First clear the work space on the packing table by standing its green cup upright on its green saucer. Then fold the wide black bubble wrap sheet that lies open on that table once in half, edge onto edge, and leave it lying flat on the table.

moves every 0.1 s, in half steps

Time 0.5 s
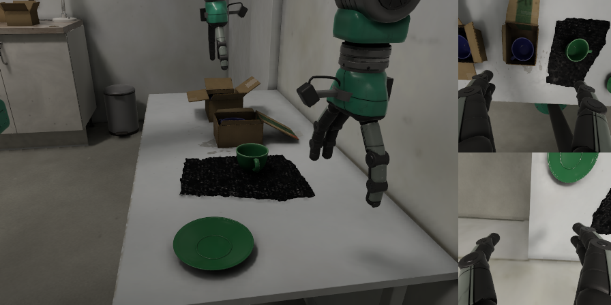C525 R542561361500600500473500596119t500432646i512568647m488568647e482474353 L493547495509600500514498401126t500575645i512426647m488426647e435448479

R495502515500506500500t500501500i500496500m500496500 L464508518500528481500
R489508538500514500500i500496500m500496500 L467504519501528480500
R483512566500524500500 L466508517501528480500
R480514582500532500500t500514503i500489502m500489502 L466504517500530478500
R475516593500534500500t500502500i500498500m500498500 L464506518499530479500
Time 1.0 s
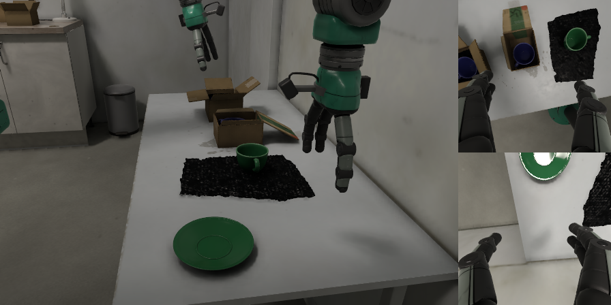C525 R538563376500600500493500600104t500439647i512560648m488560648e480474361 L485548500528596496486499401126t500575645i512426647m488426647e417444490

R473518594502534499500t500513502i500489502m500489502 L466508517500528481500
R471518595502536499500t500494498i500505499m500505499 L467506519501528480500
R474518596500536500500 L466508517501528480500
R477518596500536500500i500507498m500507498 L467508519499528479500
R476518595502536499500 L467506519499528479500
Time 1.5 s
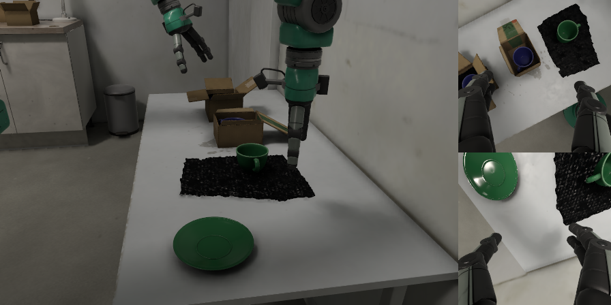C525 R531568402500600500527500596110t500436646i512563647m488563647e475477379 L476550505543589487461505408126t500575645i512426647m488426647e398449505

R475516593502536499500 L467506519499528479500
R476516595502536499500 L467508519500530481500
R474518596500536500500 L467508519501528480500
R473520594500536500500 L467508519500528478500e428552547
R473520594502536499500 L467508519500528481500e436552541
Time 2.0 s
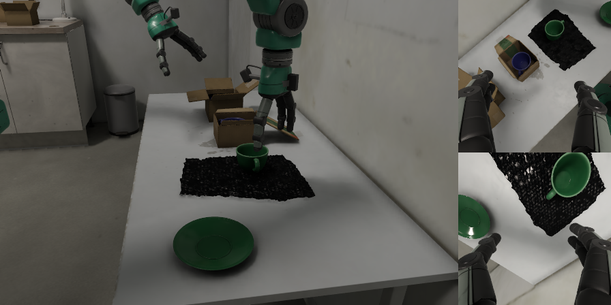C525 R524573425501600500555499584112t500435646i512564647m488564647e471482396 L468552509553581476442515420126t500575645i512426647m488426647e377462520

R474518596502536499500 L466508522500528481500e443552537
R475516593502536499500 L467508519500530481500e448548534
R473518591500534500500 L469508518501530480500e459538529
R479516581500530500500 L470508517500528481500e471526526
R482514564503524501500 L472506516499524484500e481518522
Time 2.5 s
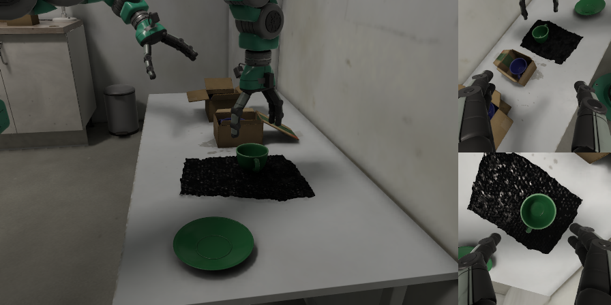C525 R517577450501600500579499562112t500435646i512564647m488564647e467493413 L459554513559571461426527438126t500575645i512426647m488426647e364473528

R488508541503516501500 L483502514500518488500e490510514
R494506520500508500500
hold
hold
hold
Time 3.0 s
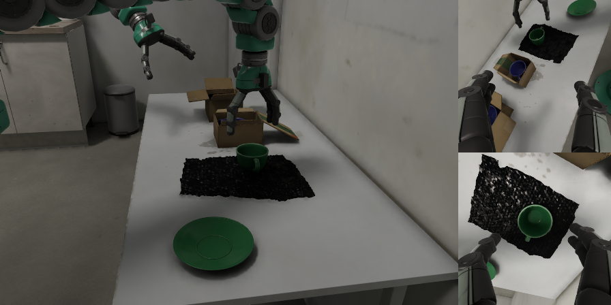C525 R516578456501600501583499555112t500435646i512564647m488564647e466497417 L457554515559567456423531444126t500575645i512426647m488426647e363474530

hold
R500518500t500504500i500496500m500496500
R501538502t500506500i500495500m500495500
R501558502i500495500m500495500
R502570499i500495500m500495500
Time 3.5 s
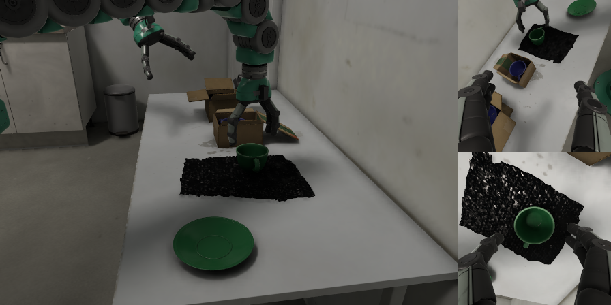C525 R516586456501600501583498556103t500440646i512560646m488560646e467502417 L457554515559567456423531444126t500575645i512426647m488426647e363474530

R499568498i500495500m500495500
R500556500t500501500i500495500m500495500
R500546500t500502500i500494500m500494500
R500536500t500503500i500494500m500494500
R500518500t500504500i500494500m500494500
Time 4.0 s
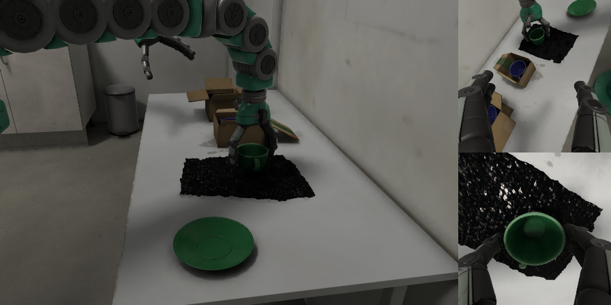C525 R516601456501600501583499556091t500443646i512551646m488551646e468511418 L457554515559567456423531444126t500575645i512426647m488426647e363474530

Rt500504500i500494500m500494500
Rt500504500i500494500m500494500
Rt500504500i500494500m500494500
Rt500504500i500495500m500495500
Rt500504500i500495500m500495500
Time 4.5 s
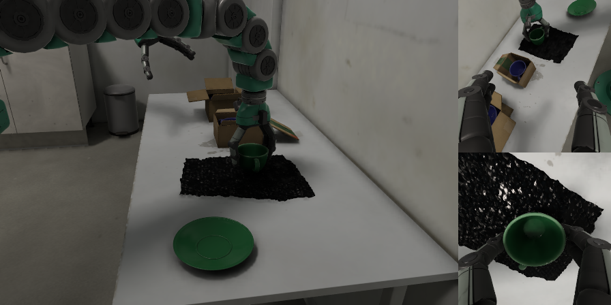C525 R516601456501600501583498556079t500448646i512544646m488544646e468511418 L457554515559567456423531444126t500575645i512426647m488426647e363474530

Rt500505500i500495500m500495500
Rt500505500i500499500m500495500
Rt500505500i500501500m500495500
Ri500496500m500496500
Rt500515499i500486499m500488499
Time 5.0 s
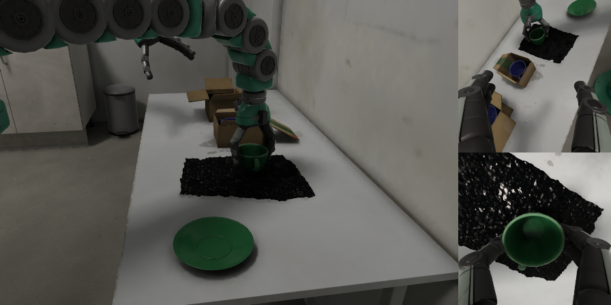C525 R516601456501600501583498556071t500453646i512542646m488541646e468511418 L457554515559567456423531444126t500575645i512426647m488426647e363474530

Rt500525496i500479497m500480497
Rt500528495i500478496m500477496
Rt500529495i500475496m500474495
R500496500i500474495
R500480500t500527495
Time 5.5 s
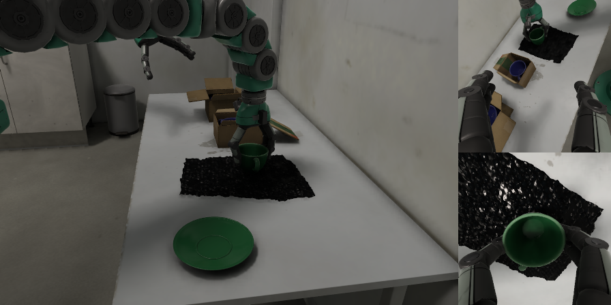C525 R516601456501600501583498556067t500456645i512541647m488540647e468511418 L457554515559567456423531444126t500575645i512426647m488426647e363474530

R499462498
R495444484
R490438466
R483454444
R478478426e488426446
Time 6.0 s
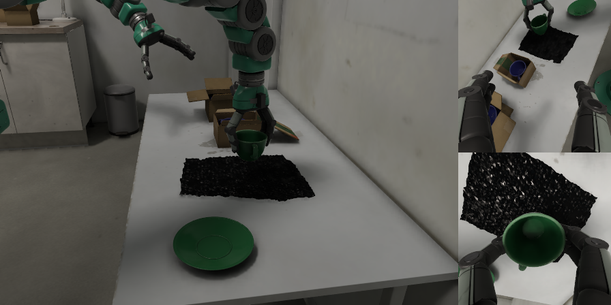C525 R513588447502600501583498556067t500456645i512541647m488540647e466494413 L457554515559567456423531444126t500575645i512426647m488426647e363474530

R473492410
R473500400
R470498403
R472498401
R470500403 L500500500
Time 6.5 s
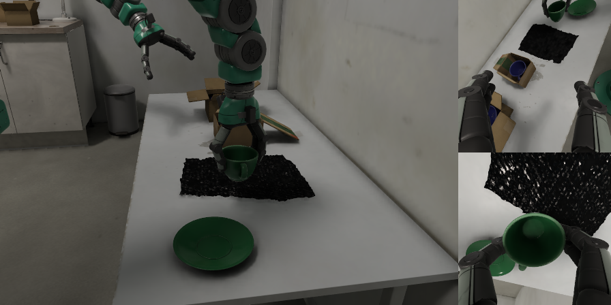C525 R506587420502600501583498555067t500456645i512541647m488540647e461479398 L457554515559567456423531444126t500575645i512426647m488426647e363474530

R473498403
R471500404
R473498403
R470500403
R471502404
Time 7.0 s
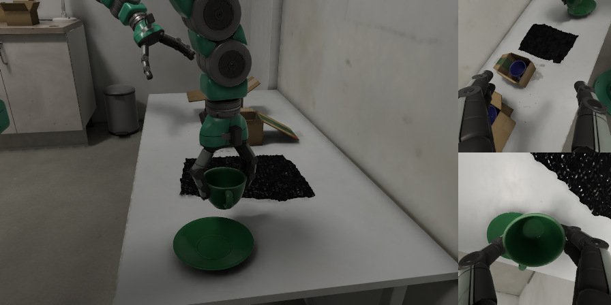C525 R498588394502600501583498556067t500456645i512541647m488540647e459470381 L457554515559567456423531444126t500575645i512426647m488426647e363474530

R474502409
R477508417
R484520446
R493528478
R499522496
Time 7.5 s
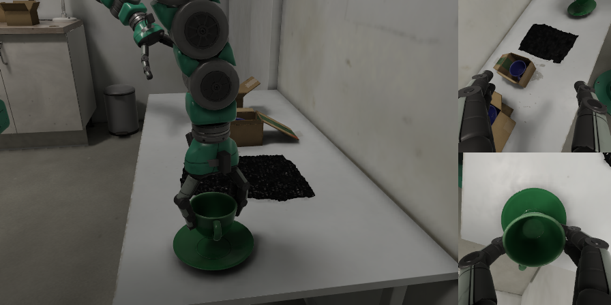C525 R494592379501600501583498556067t500456645i512541647m488540647e459469369 L457554515559567456423531444126t500575645i512426647m488426647e363474530

R500512500
hold
hold
hold
R500516500
R500530500
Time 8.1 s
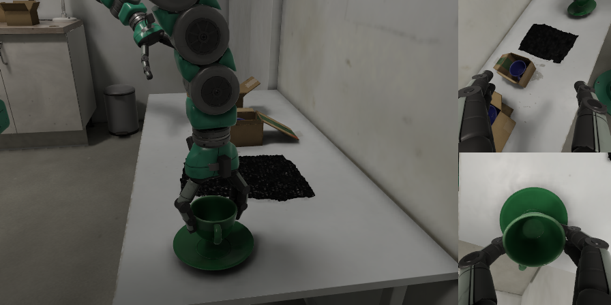C525 R494595379501600501583498556067t500456645i512541647m488540647e460471370 L457554515559567456423531444126t500575645i512426647m488426647e363474530

R500532500
R500524500
R500512500
R500502500
hold
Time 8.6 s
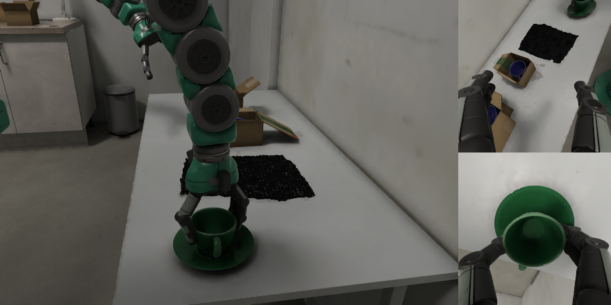C525 R494600379501600501583499556067t500456645i512541647m488540647e462476370 L457554515559567456423531444126t500575645i512426647m488426647e363474530

hold
Rt500514499i500487498m500487498 L502516484503498501500t500494500i500506500m500506500
R500502500t500501500i500500501m500499500 L505536471504496502500t500489500i500511500m500511500e519494497
Rt500499500i500501500m500501500 L505556456504494507500t500488500i500512500m500512500e537490495
Rt500499500i500501500m500501500 L506570443505492508500t500490500i500511500m500511500e544502491
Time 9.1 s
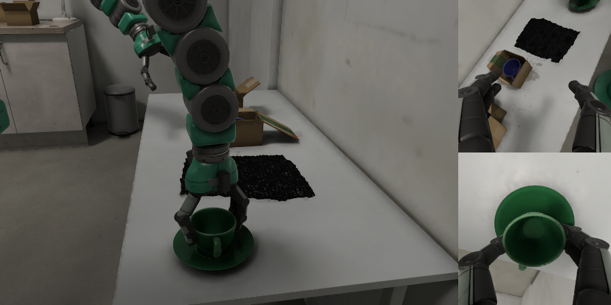C525 R494600379501600501583498556071t500454645i512543647m488542647e462476370 L458563508558571460424530442109t500564646i512437647m488437647e367474530

Rt500498500i500502500m500502500 L507572441507492510500t500493500i500511500m500511500e543516486
Rt500498500i500502500m500502500 L507570445507492510500t500494500i500511500m500511500e545522485
Rt500492500i500509500m500510500 L507558452506494506500t500495500i500511500m500511500e541520485
R503496501t500485500i500513500m500514500 L504542466505496504500t500494500i500511500m500511500
R500478500t500488501m500513500 L501520480t500493500i500511500m500511500
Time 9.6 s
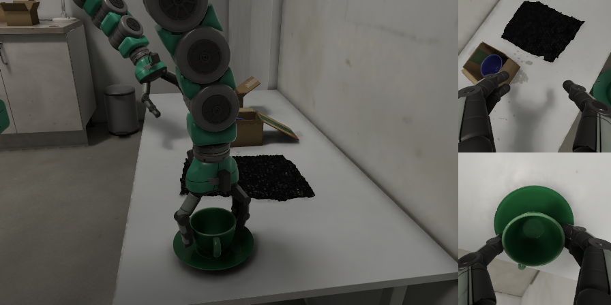C525 R494600379501600501583498556091t500444645i512552647m488552647e462476370 L460579495556576466425528439085t500555646i512453647m488453647e378479527

R498456501t500495501 Lt500492500i500511500m500511500
R498434504 Lt500491500i500512500m500512500
R494426513501502502500t500502500 Lt500491500i500505500m500505500
R487436542499510503500 L500500500t500491500i500505500m500505500
R482454571499518503500 Lt500492500i500503500m500503500
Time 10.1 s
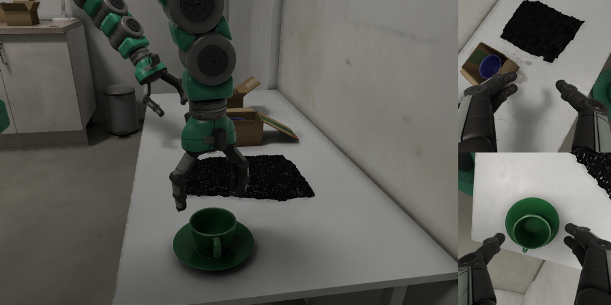C525 R492583386501600501586498551097t500442646i512556647m488557647e455464372 L460579495556576466425528440061t500542646i512464647m488464647e379479526

R473476591499522503500 Lt500491500
R472492600499522503500 Lt500493499i500507499m500507499
R472502604499522503500 Lt500499500i500501500m500501500
R472508604499524503500 Lt500496499i500503499m500503499
R471516602501524502500 Lt500499500i500498500m500498500
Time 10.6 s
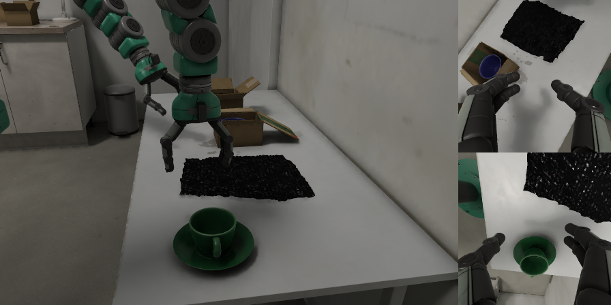C525 R485582410499600499594501534097t500442646i512556647m488557647e447464394 L460579495556576466425528440050t500536646i512468647m488468647e379479526

R472524600501522502500
R473528601501522502500
R473528601501522502500
R474528596501522502500
R477524589501520502500
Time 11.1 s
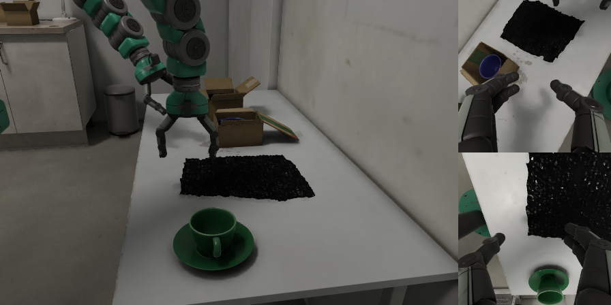C525 R476589440498600499599503511097t500442646i512556647m488557647e441474413 L460579495556576466425528440050t500535645i512467646m488467646e379479526

R482520571501516502500
R487516549501512502500
R494506528
R497502509
hold
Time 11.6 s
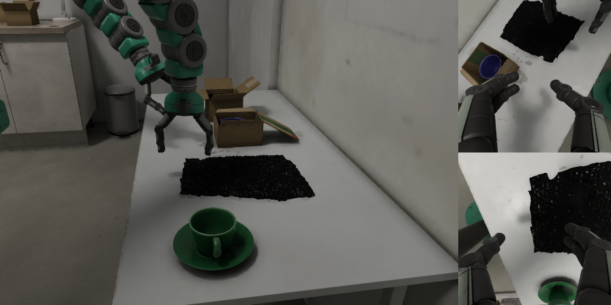C525 R473592449497600500600503504097t500442646i512556647m488557647e440479420 L460579495556576466425528440050t500535645i512467646m488467646e379479526

hold
R500500500500502500500
hold
hold
R499506498t500503500i500498500m500497500
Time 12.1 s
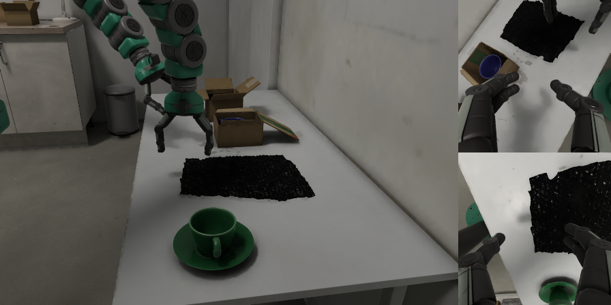C525 R473592449497600500600503503097t500442646i512556647m488557647e440479420 L460579495556576466425528440050t500535645i512467646m488467646e379479526

R499512498t500508500i500492500m500492500
R500516500t500512500i500489500m500488500
R501516502i500489500m500488500
R500514500t500507500i500489500m500488500
R500514500t500504500i500488500m500488500
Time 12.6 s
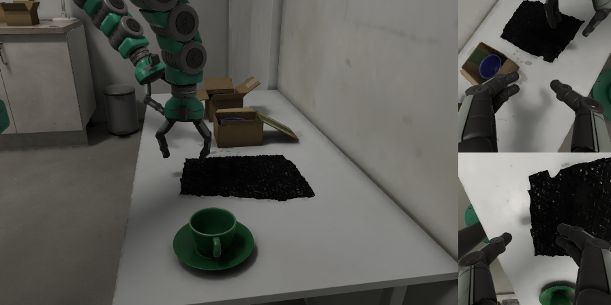C525 R473596449496600500600504503071t500454646i512543647m488542647e441482420 L460579495556576466425528440050t500535645i512467646m488467646e379479526

R500516500t500504500i500488500m500488500
R500516500t500506500i500488500m500488500
R500514500t500508500i500489500m500494500
R500514500t500511500i500495500m500495500
R500514500t500512500i500496500m500496500
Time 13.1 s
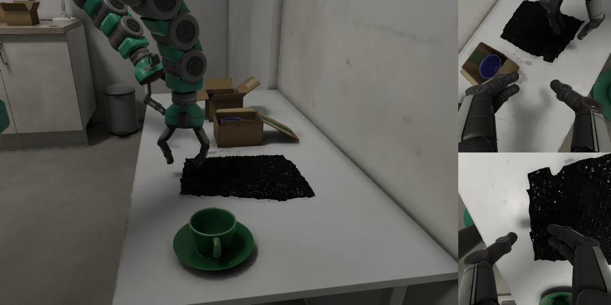C525 R473600449496600500600504503048t500465646i512529647m488530647e442485421 L460579495556576466425528440050t500535645i512467646m488467646e379479526

R500514500t500503499i500496499m500496499
R500512500t500510498i500489498m500488498
R500514500t500503500i500499500m500499500
R500514500t500510498i500495499m500495499
R500516500t500500501i500505501m500504501
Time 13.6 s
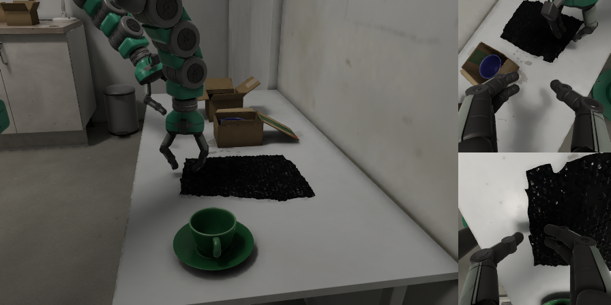C525 R473604449497600500600503503031t500475644i512523646m488523646e443488421 L460579495556576466425528440050t500535645i512467646m488467646e379479526

R500520500
R500522500
R500514500i500502500
hold
R499502498m500501500
hold
